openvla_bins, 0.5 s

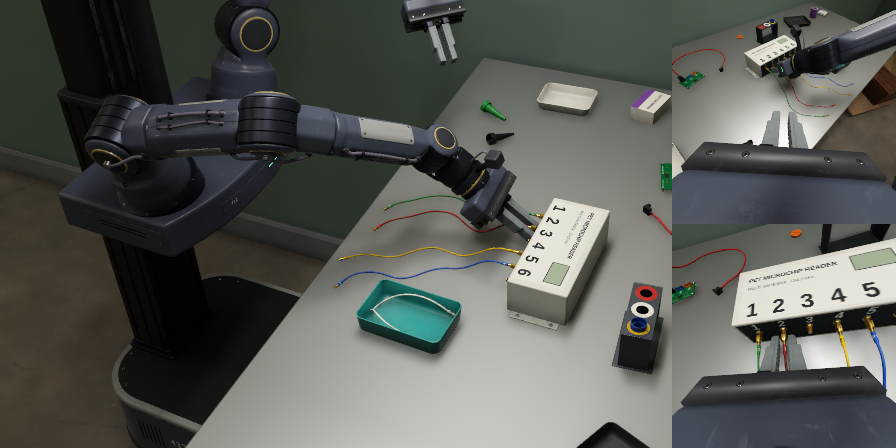R 338 10 1749, 77 62 13, -45 68 -57, 11. L 207 -312 1873, 25 93 -26, -97 22 -13, 11. Camera 1179, -10 -77 -63

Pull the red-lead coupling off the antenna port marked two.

126 124 123 191 143 99 34 128 128 128 128 128 128 25
